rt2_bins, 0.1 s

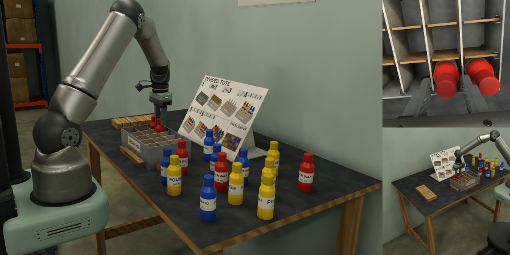R 487 336 114, 0 0 -100, 0 100 0, 42. Base. Camera -97 -867 482, 50 82 -28, 86 -52 1

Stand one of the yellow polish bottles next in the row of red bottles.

0 128 128 133 128 128 128 158 128 128 128
